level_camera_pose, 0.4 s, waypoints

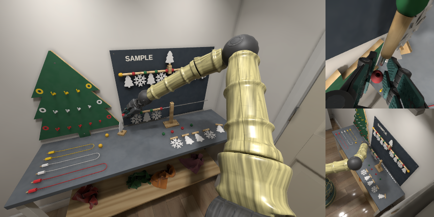R -248 477 722, -65 70 28, 27 57 -78, 22. Base. Head -41 31. Camera 652, 0 51 86, 100 0 0
R438619431435570528527557422022 B500500500 E500500

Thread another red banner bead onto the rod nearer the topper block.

R438621432435570529527557422019
